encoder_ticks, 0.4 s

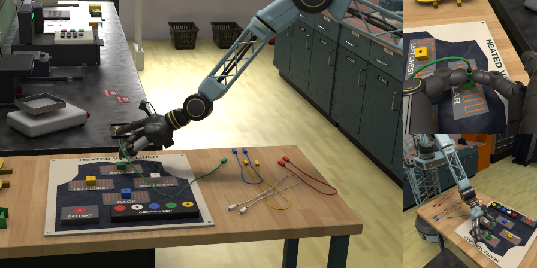R joints 21 62 10 83 8 -21 74, 1024 -255 936, 81 -21 -55, -25 -97 0, 5, tips 0 -16 158, 30 94 177, 0 12 161, -30 94 176. Torso joints 592. Base. Camera 1180 1562 1701, -20 -91 -36, -98 20 4
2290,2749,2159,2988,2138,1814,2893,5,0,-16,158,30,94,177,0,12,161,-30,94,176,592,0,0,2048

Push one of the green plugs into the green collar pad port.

2291,2760,2161,2984,2135,1807,2893,0,0,-9,154,30,93,177,0,1,154,-30,94,176,592,0,0,2048
